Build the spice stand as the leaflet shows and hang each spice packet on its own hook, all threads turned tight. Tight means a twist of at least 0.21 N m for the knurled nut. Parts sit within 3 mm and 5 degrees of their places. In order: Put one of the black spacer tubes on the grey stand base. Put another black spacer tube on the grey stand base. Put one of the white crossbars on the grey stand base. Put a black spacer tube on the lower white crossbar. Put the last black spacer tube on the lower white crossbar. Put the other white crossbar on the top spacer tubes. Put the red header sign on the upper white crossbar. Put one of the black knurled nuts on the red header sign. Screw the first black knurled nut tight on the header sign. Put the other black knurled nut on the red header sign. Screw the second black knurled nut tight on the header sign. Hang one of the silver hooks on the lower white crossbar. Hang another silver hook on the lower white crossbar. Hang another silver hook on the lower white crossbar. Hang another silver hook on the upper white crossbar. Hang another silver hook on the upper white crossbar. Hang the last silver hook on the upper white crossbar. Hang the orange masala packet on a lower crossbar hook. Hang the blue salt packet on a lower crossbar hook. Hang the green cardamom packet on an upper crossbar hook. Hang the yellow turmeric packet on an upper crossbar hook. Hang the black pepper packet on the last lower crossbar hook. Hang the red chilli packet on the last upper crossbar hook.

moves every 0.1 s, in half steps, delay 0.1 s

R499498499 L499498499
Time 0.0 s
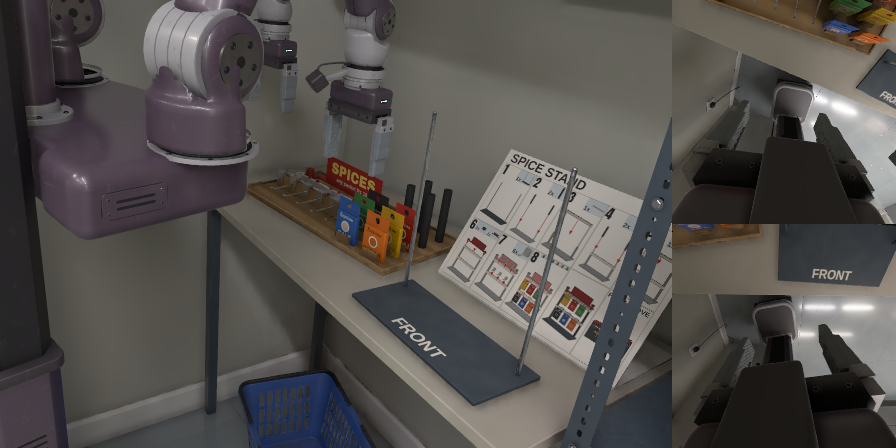C524 R514578492500600499571499430094e490462462 L472571557500600500571500429094e434466524

R496490490
R493474479
R488454466
R485438452
R481430442
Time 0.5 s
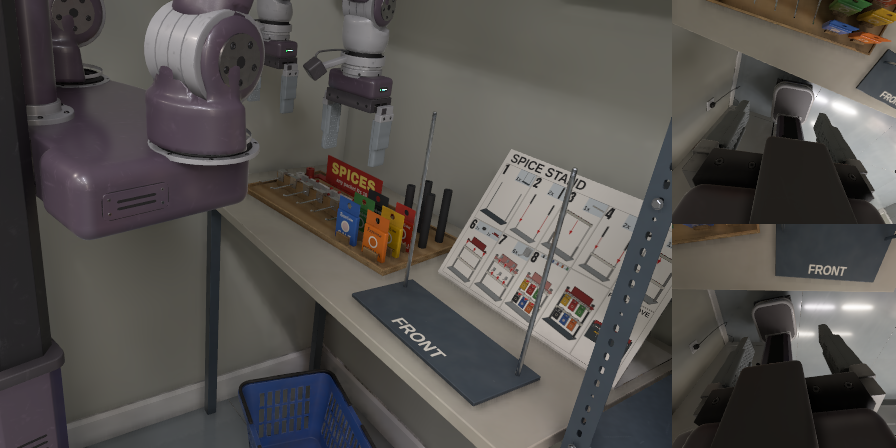C524 R512569486500600500571500430094e485456453 L472571557500600500571500429094e434466524

R479426441
R479426441500500500500
R479428444
R482438452
R488454463499500501500
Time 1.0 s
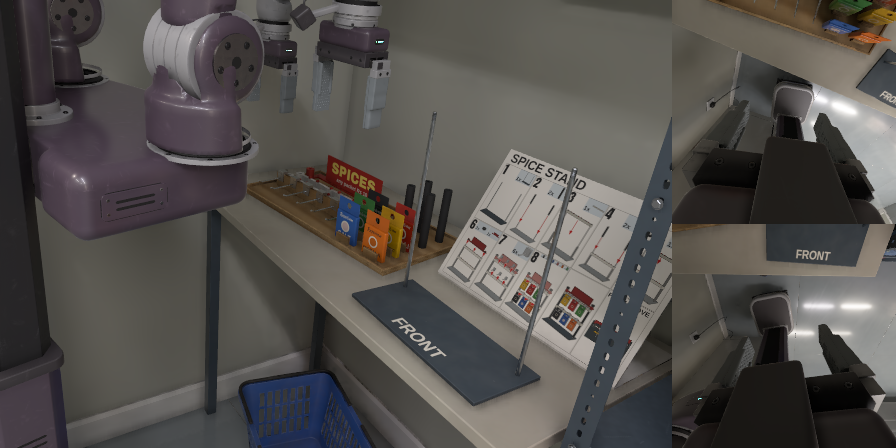C524 R507550471501600501571500430094e470448432 L472571557500600500571500429094e434466524

R491474477
R496488490
hold
hold
hold
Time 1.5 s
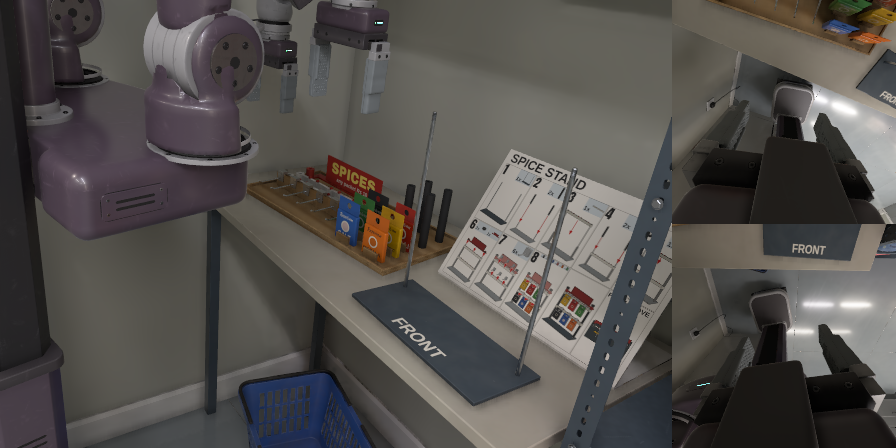C524 R506547468500600500571500430094e467448429 L473571557500600500571500429094e434466524

hold
hold
R497496497
hold
R497498497
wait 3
B500501495
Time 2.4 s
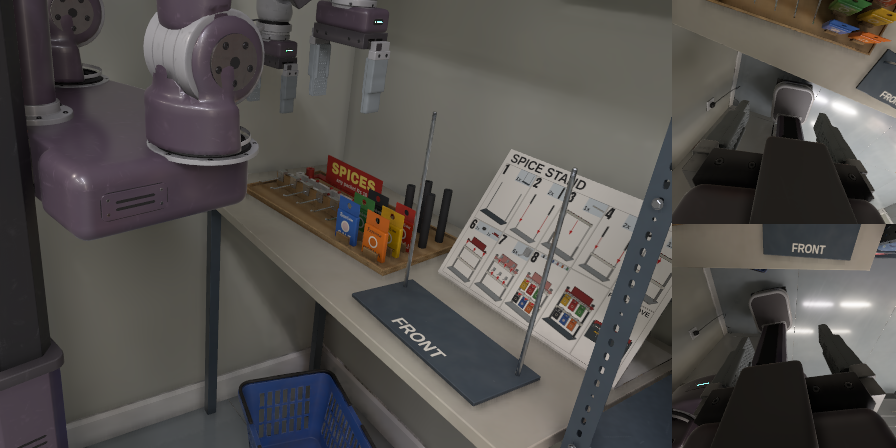C524 R506547468500600500571500430094e467448429 L473571557500600500571500429094e434466524

B499504488
B499506480
B499509472
B499511464
B498513457
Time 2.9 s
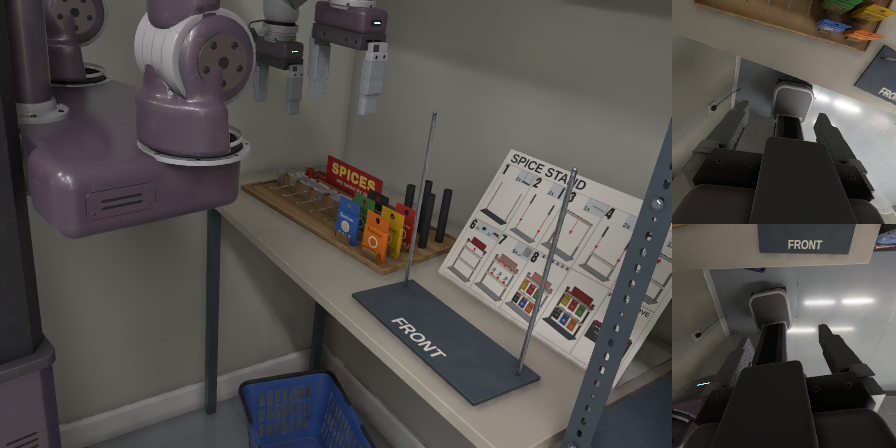C524 R505547464500600500566500425094e462448427 L478571555500600500565500424094e438466525

B498515451
B498517444
B498519438
B498521432
B498522428
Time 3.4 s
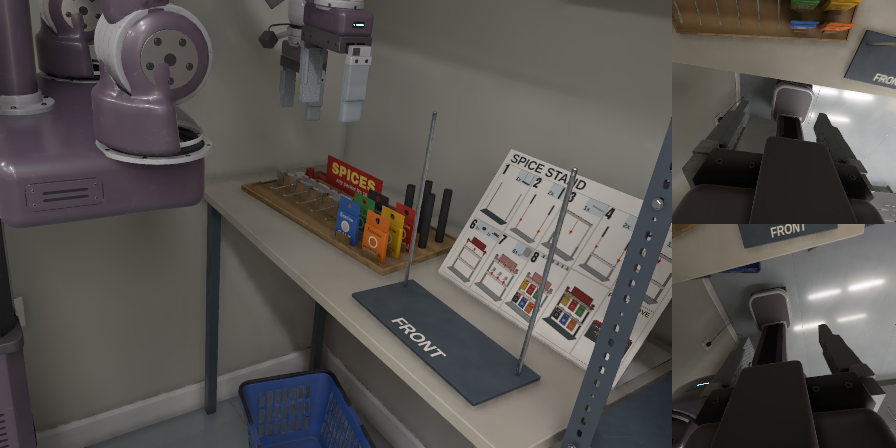C524 R499547452500600500549500413094e449448425 L491571547500600500549500413094e446466526

B498523424
B498524422
B498525418
B498525417
B498525417
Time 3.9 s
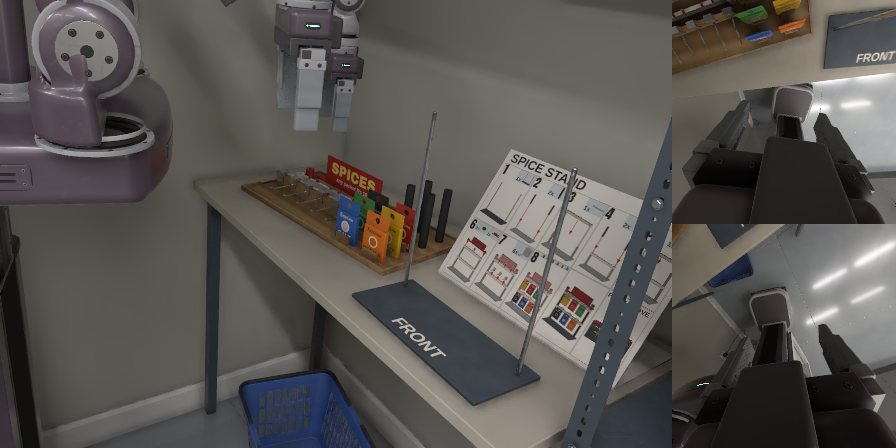C524 R487547438500600500522500402094e431448427 L507571531500600500521500402094e459466524

B498526416
B498526417
B498525419
B498524421
B498523425
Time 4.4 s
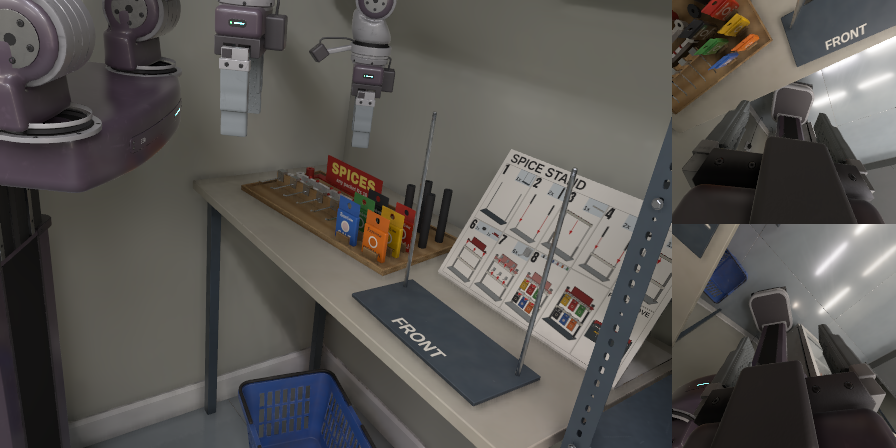C524 R471547428500600500491500400094e414448434 L519571510500600500490500401094e470466518

B498521430
B498520433
B498519438
B499517444
B499515450
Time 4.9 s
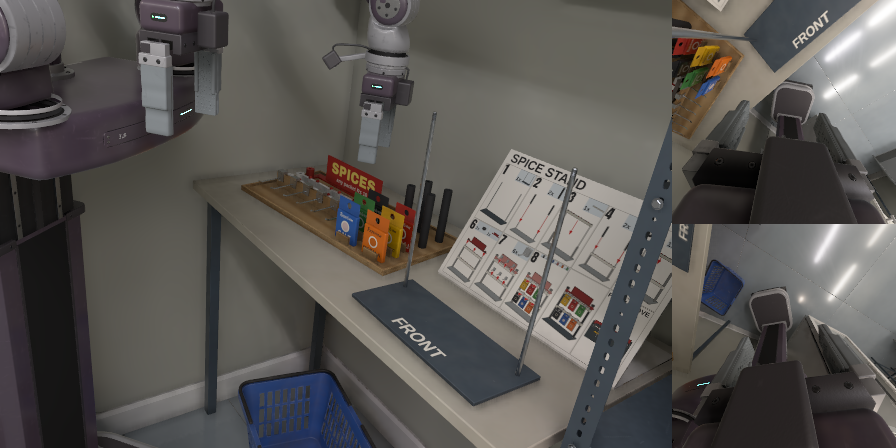C524 R456547423500600500466500406094e403448443 L523571491500600500465500406094e478466511

B498513458
B498510466
B499508473
B500506480
B500504488
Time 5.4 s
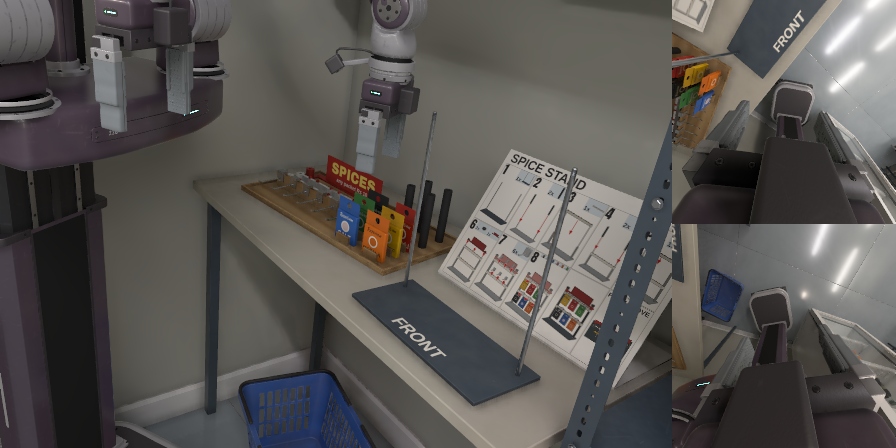C524 R448547422500600500454500411094e398448448 L523571480500600500453500412094e481466507

hold
hold
hold
L502506521499494496500
L508516544494486492500
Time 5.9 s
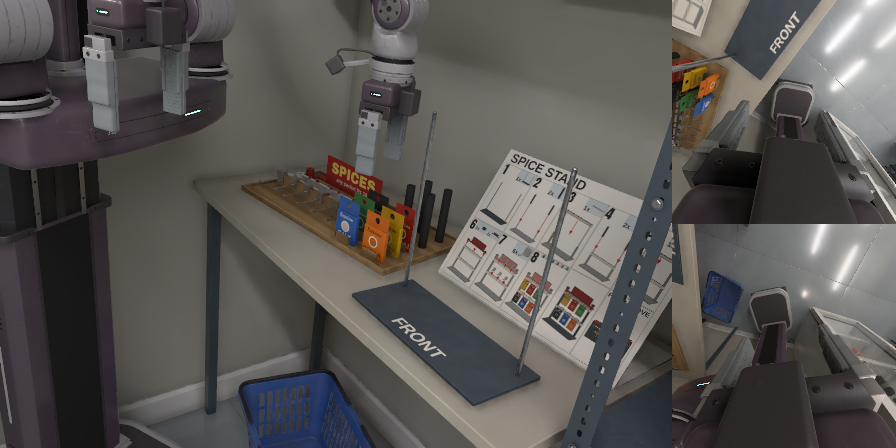C524 R447547422500600500452500412094e398448449 L523571479501600500452500412094e481466507

L515528568493476487500
L518534585493470485500
L518538593491468483500
L520538594491466483460
L518538593494466483460
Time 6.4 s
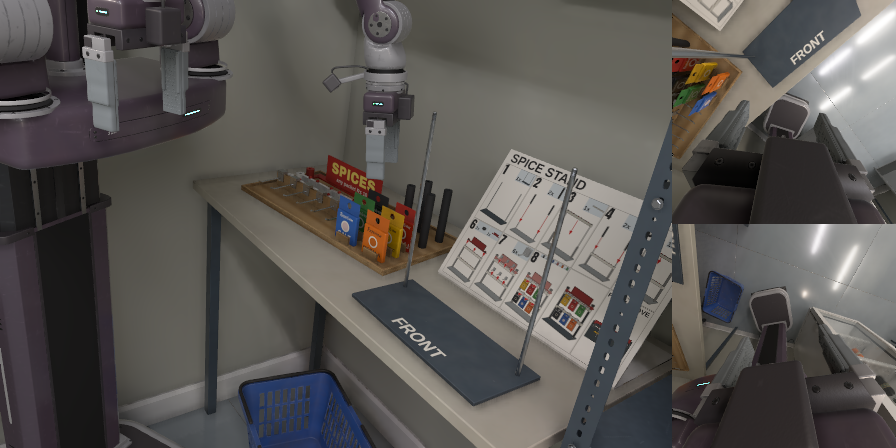C524 R447547422500600500452500412094e398448449 L529581502515599494478497403074e484467518

L517536592495466482470
L517534589497466480500
L518532587497466480500
L517532589497468480500
L520530589498470479500e529526545
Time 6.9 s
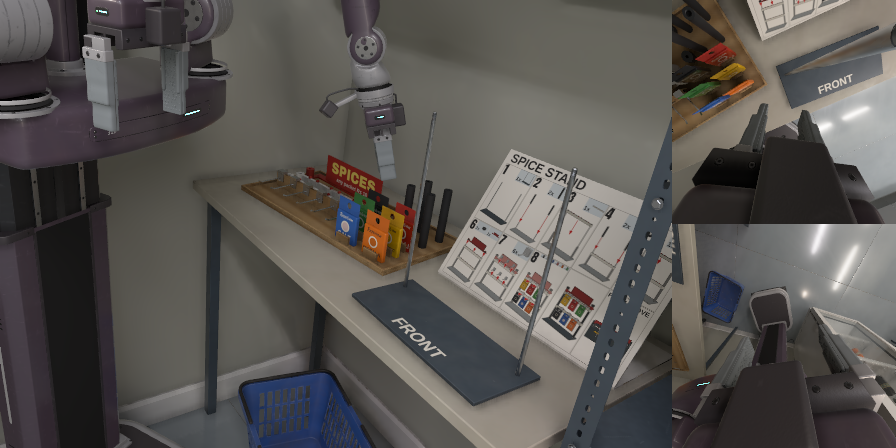C524 R447547422500600500452500412094e398448449 L534590522531595496505494400044e490472529

L520530583498468479500e529532539
L517528578503468480500e526534536
L517528575507468484500e527534526
L517528575510466487500
L517526572513464490500
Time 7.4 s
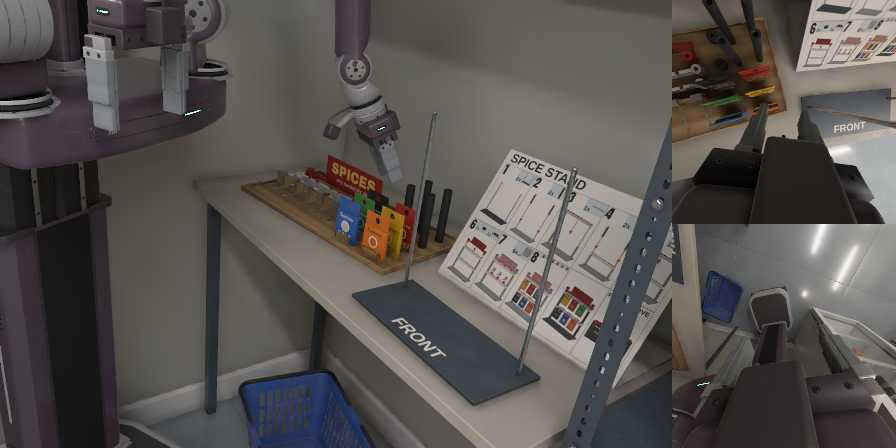C524 R447547422500600500452500412094e398448449 L539598544546588508532492406044e497481538

L514526569515464490500
L512524568515464490500
L512524568515466490500
L512524565515466490500
L511524563515466490500
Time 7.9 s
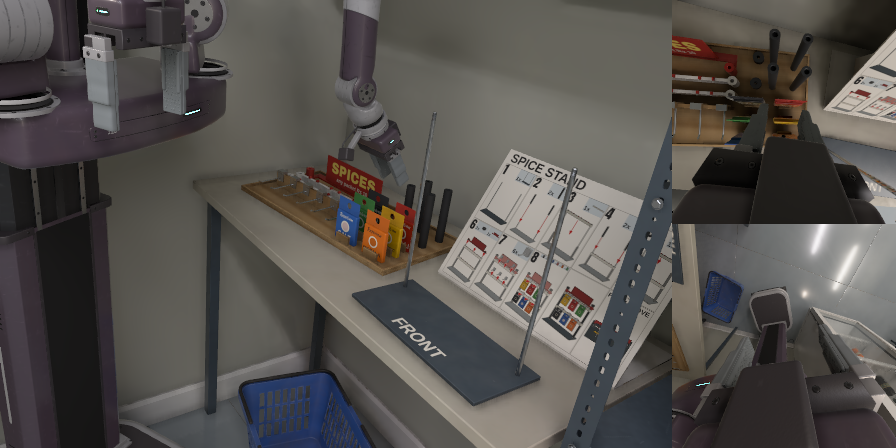C524 R447547422500600500452500412094e398448449 L543605562547582534560498420044e504492541

L512522562517466488500
L511520558515468487500
L508516547513474490500
L505510532510482493500
L502504516507490496500
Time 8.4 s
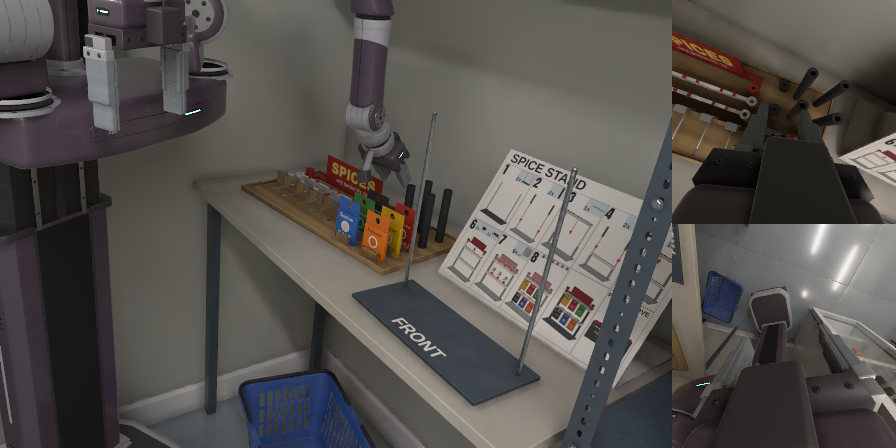C524 R447547422500600500452500412094e398448449 L547611577542572555580500440044e509503543

hold
hold
hold
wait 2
L497496500
hold
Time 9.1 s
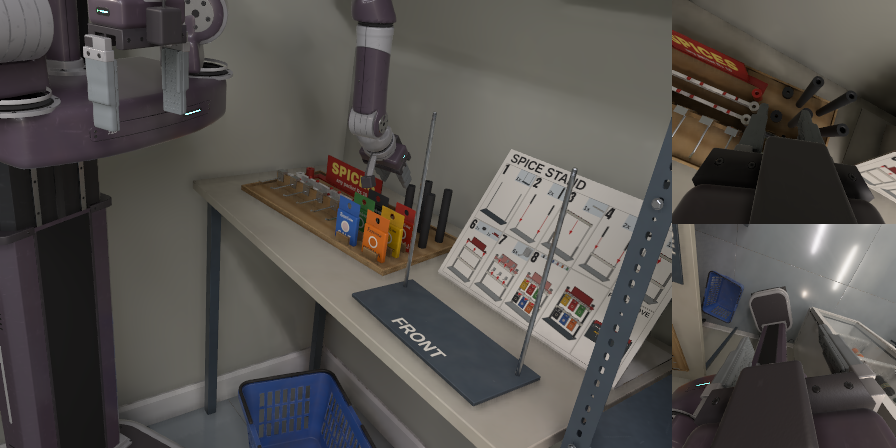C524 R447547422500600500452500412094e398448449 L547612578541570558582500442044e510503543

L499496499
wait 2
L497498500
L497496497
L497490492
L500486486
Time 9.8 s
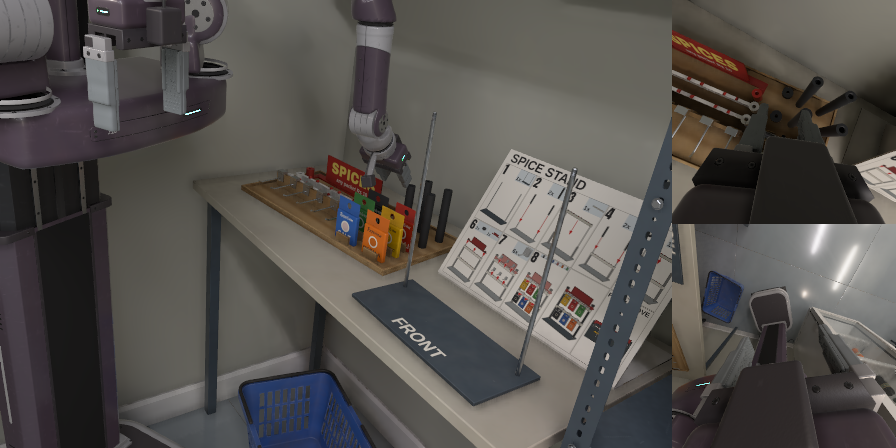C524 R447547422500600500452500412094e398448449 L547611578541571558582500442044e510503542

L504486482
L508490480
L508492480
L508496483
L510500487
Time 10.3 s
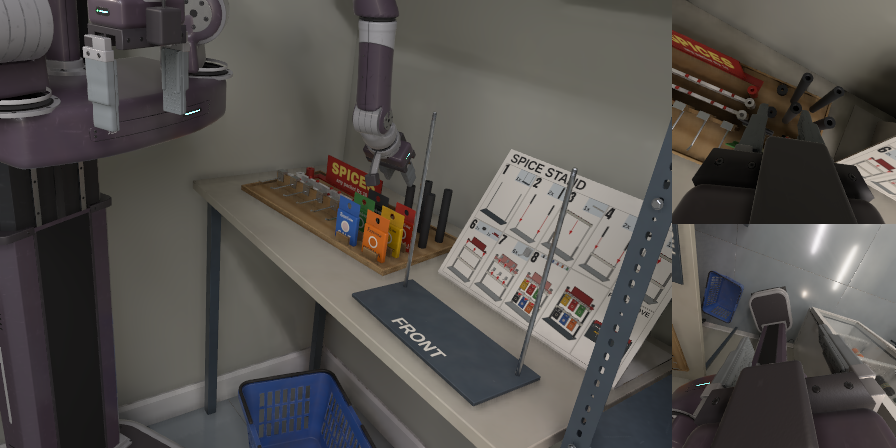C524 R447547422500600500452500412094e398448449 L549609573541571558582500442044e510501538

L510506490
L511510489
L508510491
hold
hold
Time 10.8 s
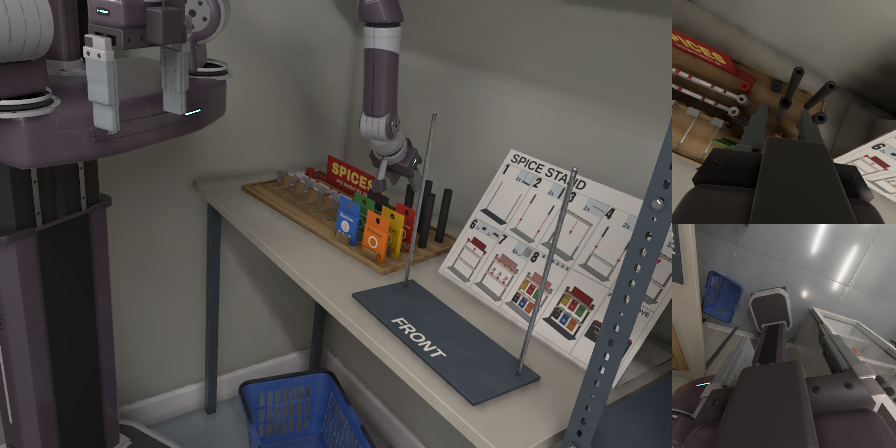C524 R447547422500600500452500412094e398448449 L552611570541571558582500442044e511504536

L499496499
hold
hold
L504508510499500499500
L510518518
L516526524497500500500
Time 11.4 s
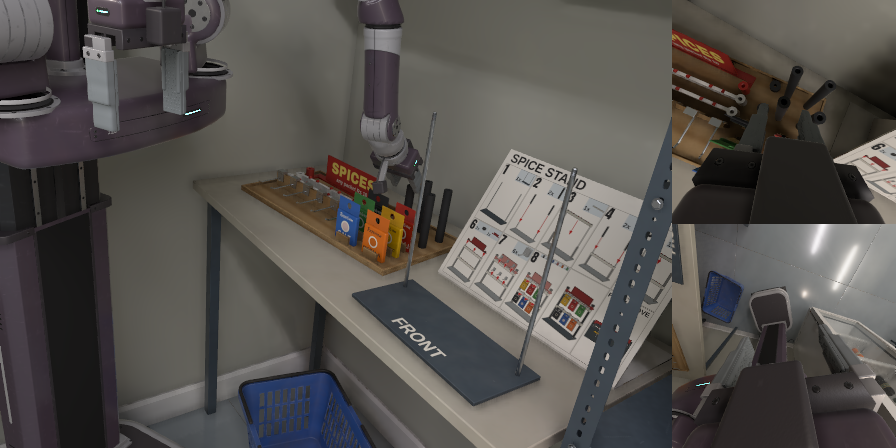C524 R447547422500600500452500412094e398448449 L553612571541571558582500442044e512506537

L517530525
L516526524
L510520518
L503510508
L499500501
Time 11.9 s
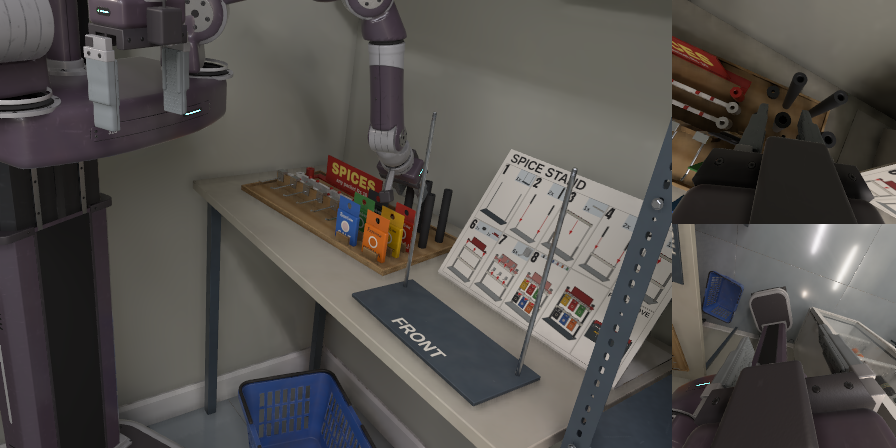C524 R447547422500600500452500412094e398448449 L558620577541571557582499442044e514513542

hold
L499496499500500497460
L499498499500500497460
L497498500500500500466
hold
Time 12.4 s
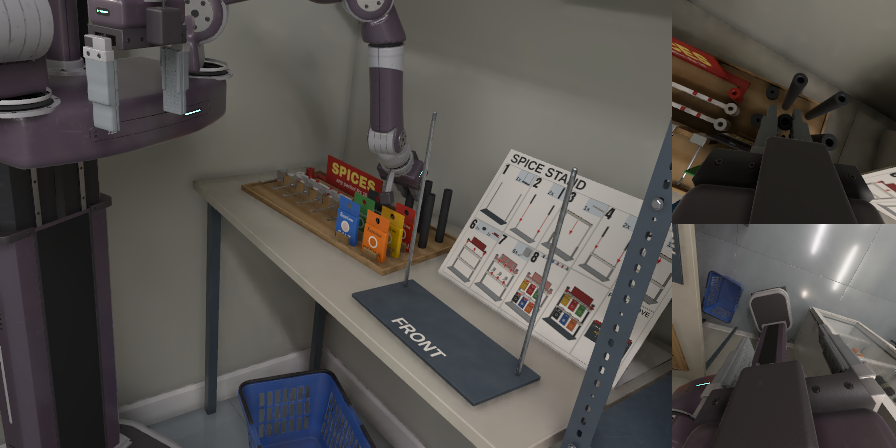C524 R447547422500600500452500412094e398447449 L558619578542571557582499442019e514513542

hold
hold
L499478499
L499454499
L499434499
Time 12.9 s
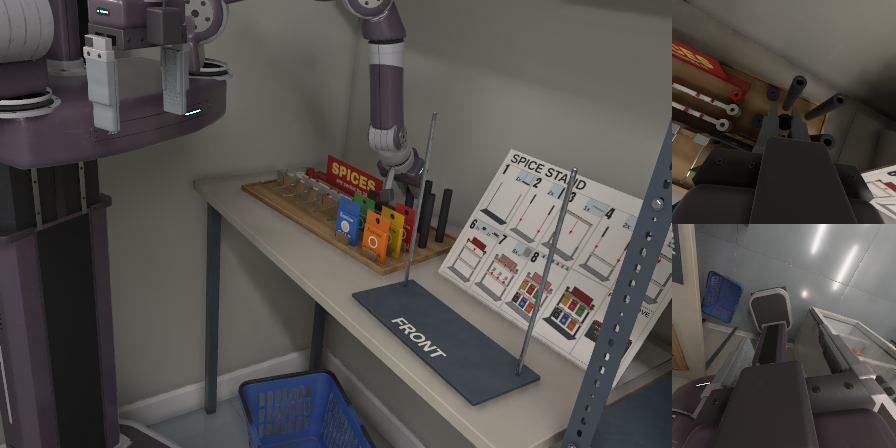C524 R447547422500600500452500412094e398448449 L558615578541571557581499442018e513508542

L497424494500502500500
L493410485501504501500
L490402473503506503500
L487400462503508503500
L484404454503508503500
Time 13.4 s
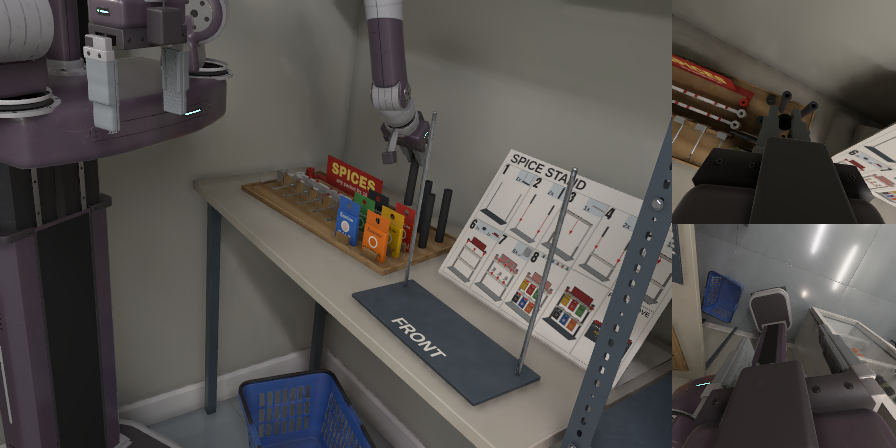C524 R447547422500600500452500412094e398448449 L556592572543571556578501438018e505487538

L481408448503508503500
L479412444501510501500
L479412441501510501500
L478412439500510503500
L478416439500510503500
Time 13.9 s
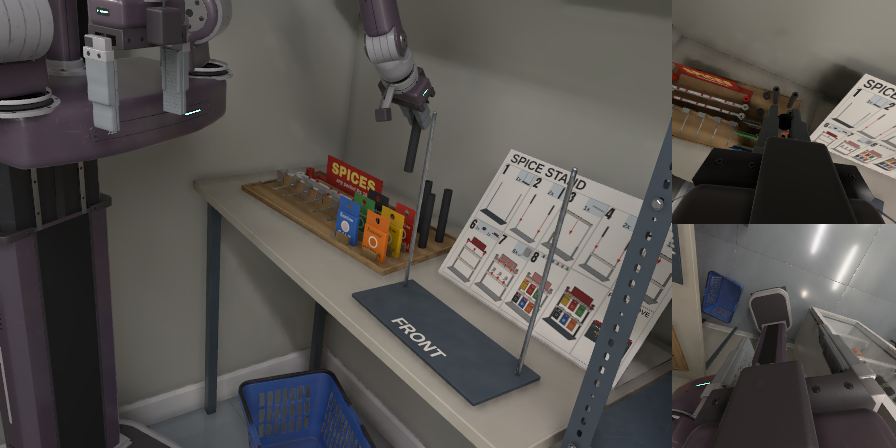C524 R447547422500600500452500412094e398448449 L551568557547571552572503431018e490467529

L476416438499510501500
L475414440500510500500
L476414438500512500500
L476416438500512500500
L476416438499512499500
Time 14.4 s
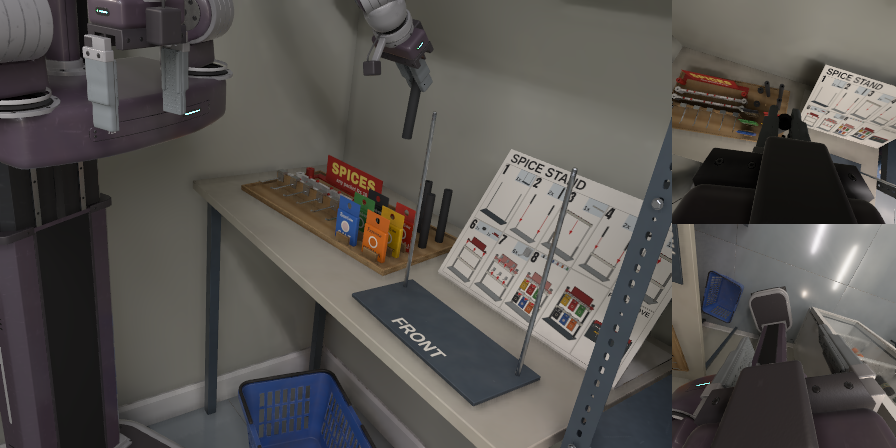C524 R447547422500600500452500412094e398448449 L545546540553571547565502424018e470454525

L479416435497512500500
L482420438497512500500
L487436448497510497500
L492456462497508497500
L497476480
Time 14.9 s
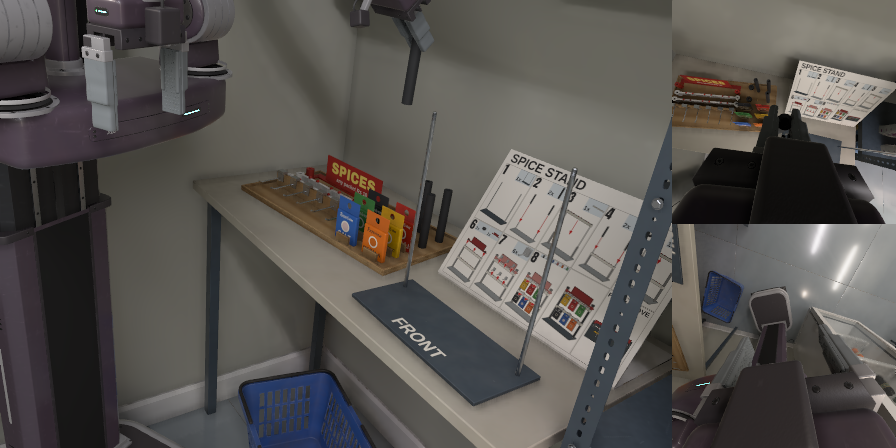C524 R447547422500600500452500412094e398448449 L541528525559571540557500418018e455448526

hold
L500498500
hold
L499498501
L503498508500494500500
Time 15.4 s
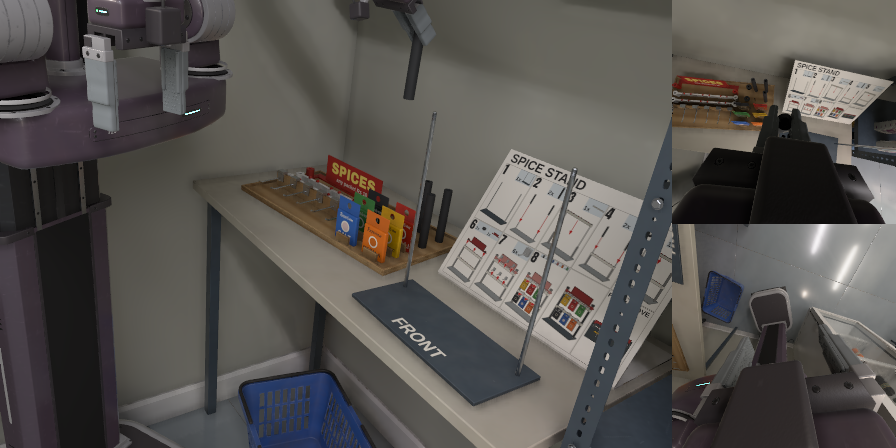C524 R447547422500600500452500412094e398448449 L541527525559571539556499417018e455448526

L507498515500486500500
L515498525501476499500
L520498531501470499500
L522498535501466499500
L522498535503466500500
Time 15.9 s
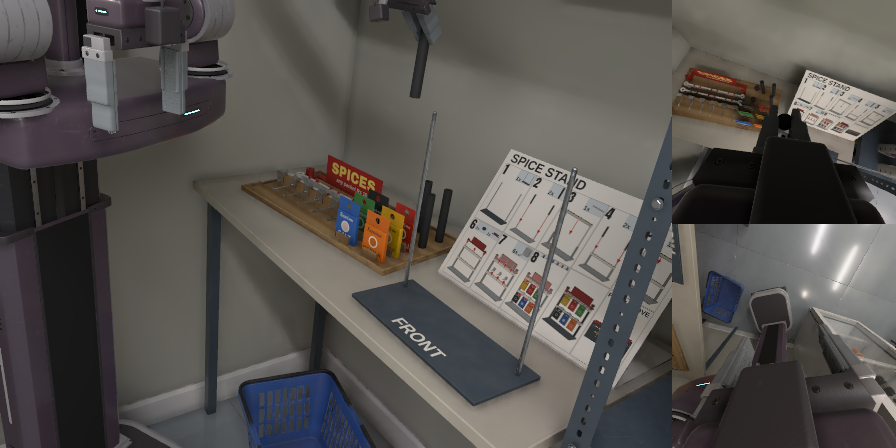C524 R447547422500600500452500412094e398448449 L545527532548571552574499432018e463451524

L520498534503468500500
L517500534501466499500
L517500534501466499500
L516498532501470499500
L513498524501476499500
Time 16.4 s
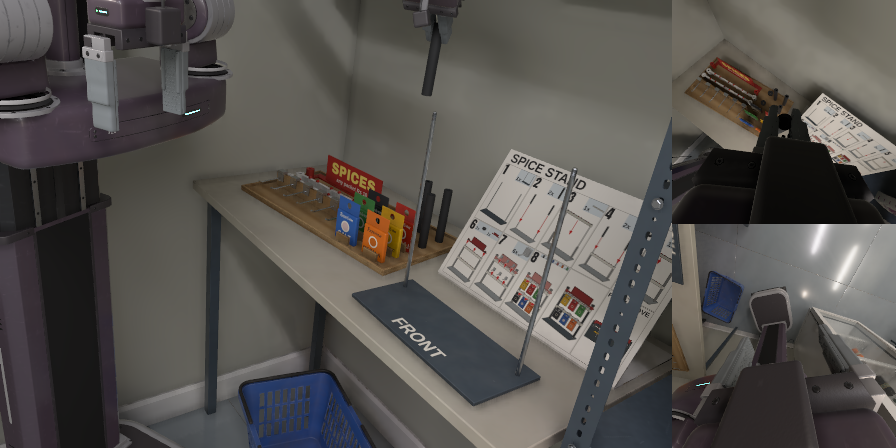C524 R447547422500600500452500412094e398448449 L551527541530570565591500458018e475456522

L509498517501482499500
L503498508
L499498504500498500500
hold
hold
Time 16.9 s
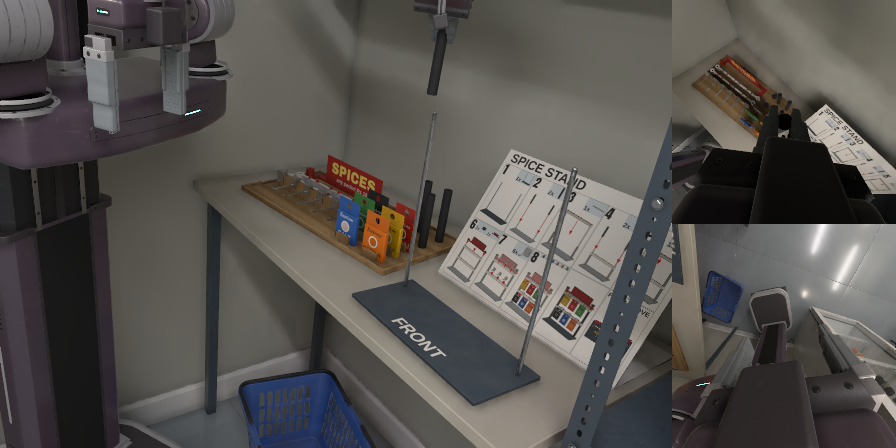C524 R447547422500600500452500412094e398448449 L553527543524570567594500466018e479457522

L488496478500508500500
L478494454500516500500
L466490431500526500500
L458490417499532501500
L461492417499532501500
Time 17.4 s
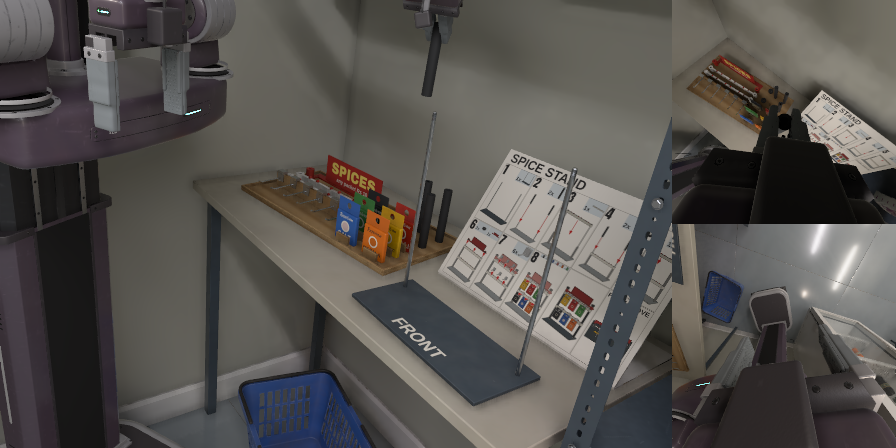C524 R447547422500600500452500412094e398448449 L547526529536570562586500450018e471454519

L469496428499528501500
L481502442499522501500
L492506453499516499500
L498504473499510499500
hold
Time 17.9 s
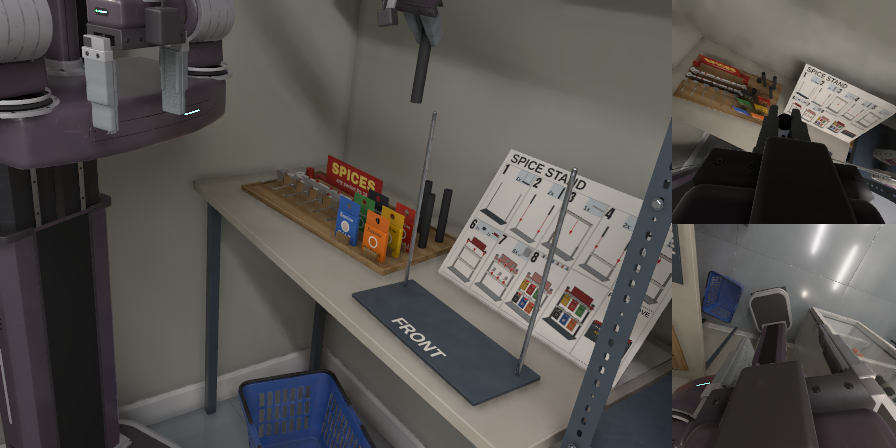C524 R447547422500600500452500412094e398448449 L542526515547570554576500435018e465453516

L497498500
hold
hold
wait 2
L497500503
hold
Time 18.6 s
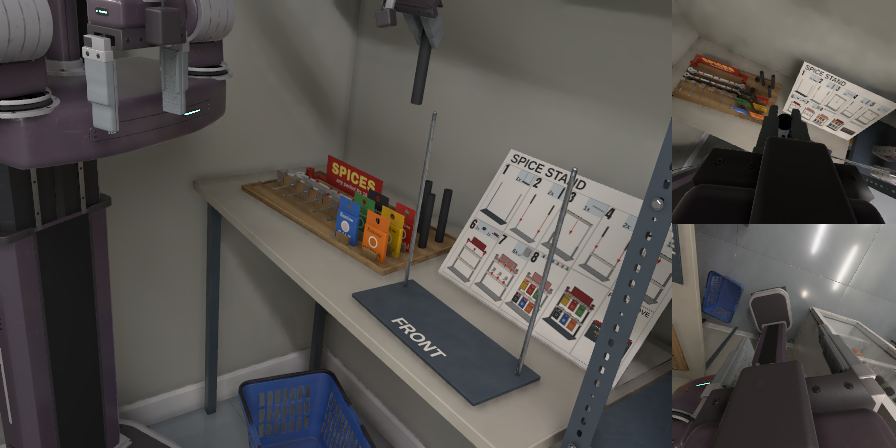C524 R447547422500600500452500412094e398448449 L542526515547570554575500434018e465453517

hold
hold
L521498504
L543498505
L544506504
L533514504
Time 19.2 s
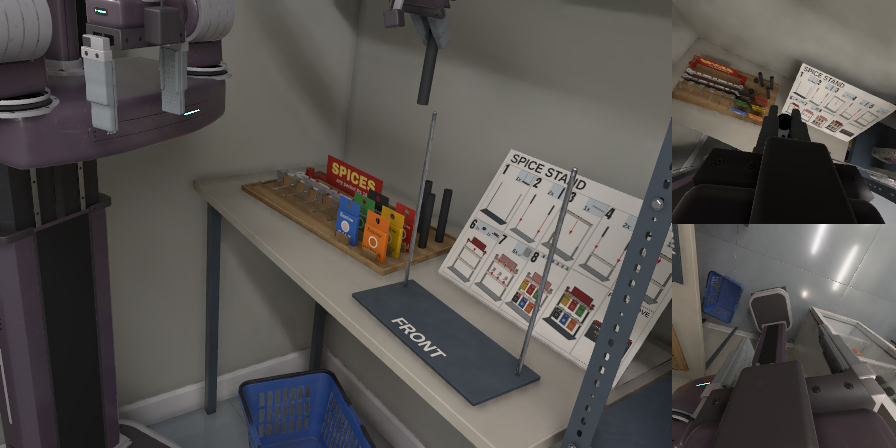C524 R447547422500600500452500412094e398448449 L548526515547570554576500435018e470455515

L514520503
L501522501
L496512501
hold
L497498500
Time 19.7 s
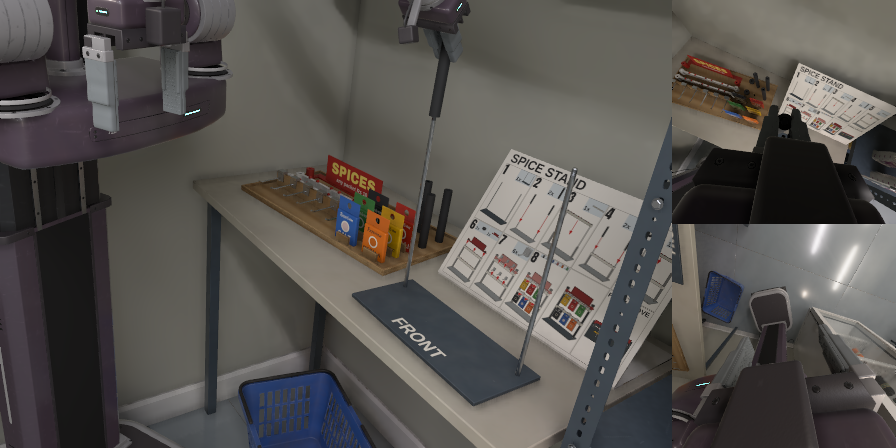C524 R447547422500600500452500412094e398448449 L551531516547570554575500434018e473456514

hold
L497502500
L497520500
L497542500
L499566501
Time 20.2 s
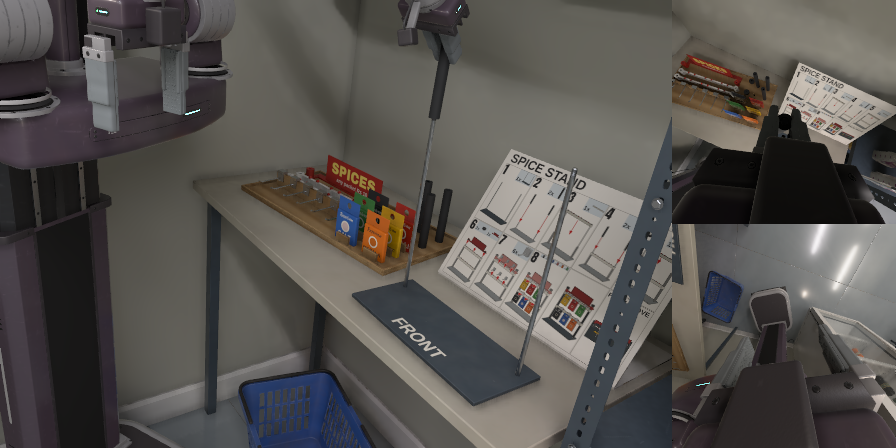C524 R447547422500600500452500412094e398448449 L551534516547570554576500434018e475458513

L499582501
L497590500
L497590500
L497590500
L497590500
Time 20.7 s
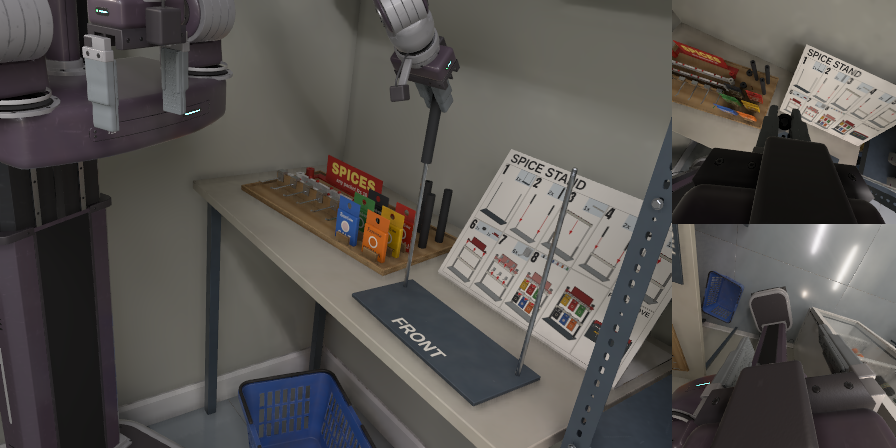C524 R447547422500600500452500412094e398448449 L551558516547570554576500435018e485468507

L497590500
L497590500
L497588500
L497588500
L497588500
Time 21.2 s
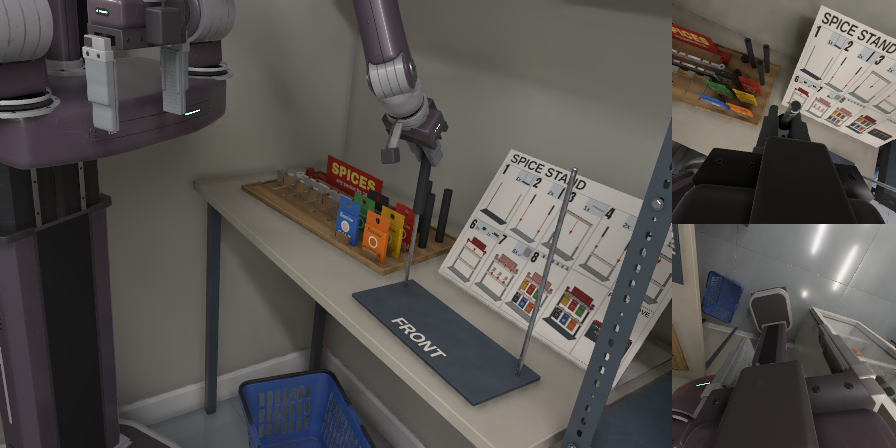C524 R447547422500600500452500412094e398448449 L551583516546570554576500435018e496484500

L497590500
L497590500
L497588500
L497580500
L497566500
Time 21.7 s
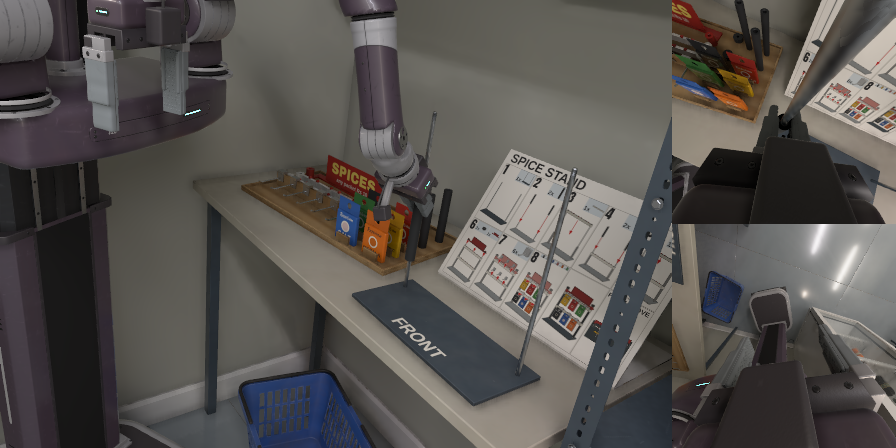C524 R447547422500600500452500412094e398448449 L551608516546570554576500435018e504505496

L497548500
L497530500
L497514500
hold
L497496500501500499500
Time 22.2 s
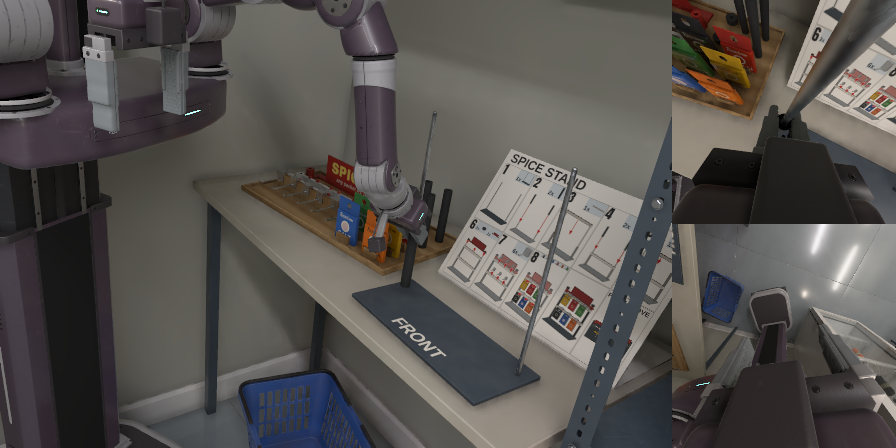C524 R447547422500600500452500412094e398447449 L551618516547570554576500434018e505512495

hold
hold
L497496500500500500518
hold
hold
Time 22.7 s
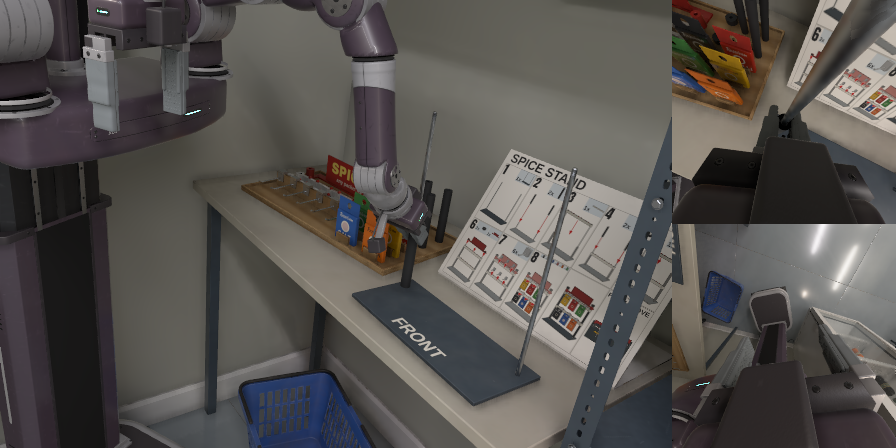C524 R447547422500600500452500412094e398447449 L551618516547570554575500434036e505512495

hold
hold
hold
L486490486
L473482471
L466478467
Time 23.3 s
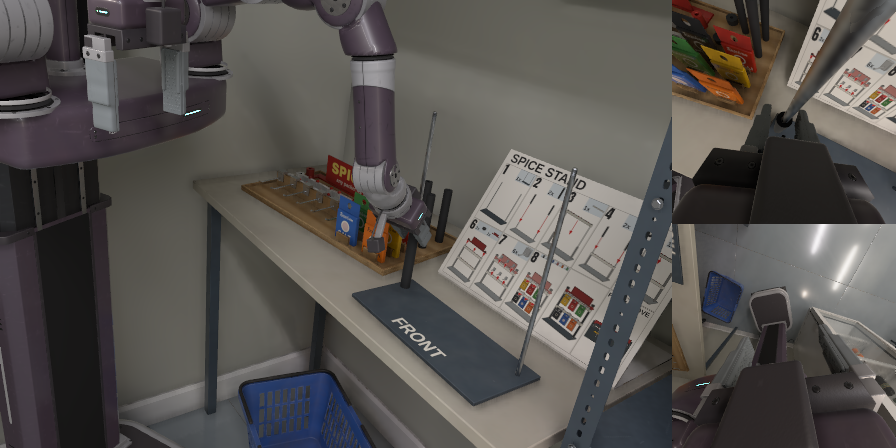C524 R447547422500600500452500412094e398447449 L549617513547570554575500434036e503510492

L464478474501500499500
L466478489504500499500
L466480506506500497500
L464480526504502496500
L464478543504502496508
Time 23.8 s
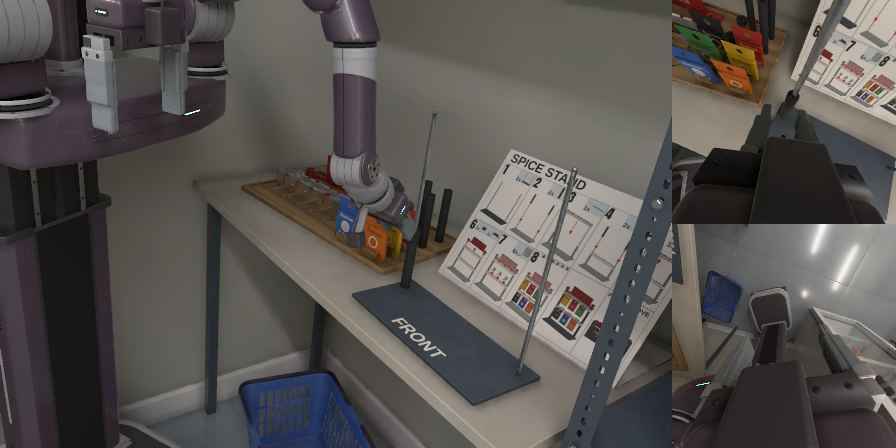C524 R447547422500600500452500412094e398448449 L540611510549568555575500434036e498505489

Re500502500 L471480556507500496500e507486513
L484486562507498496500
L500494572507498496500
L515498582508498494500
L530500590507498493500
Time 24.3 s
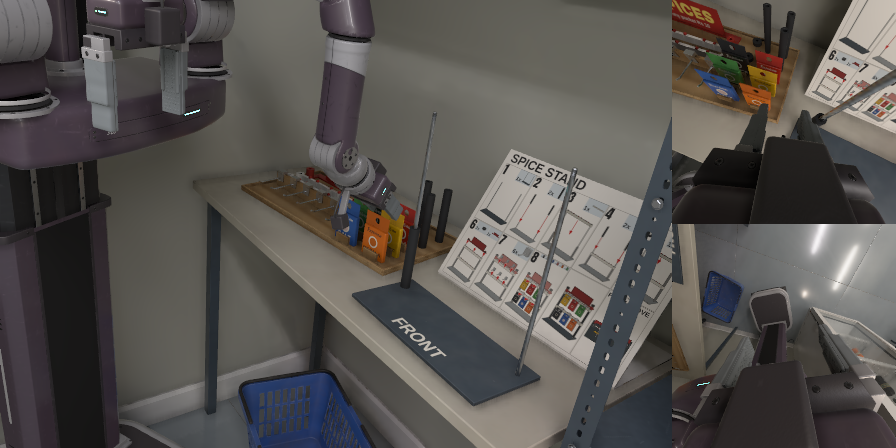C524 R447547422500600500452500412094e398448449 L537608529551562560575501434044e502504497

L541504590508498491500
L551508586508498491500
L559514580508498491500
L566520570507498493500
L569528558507498493500
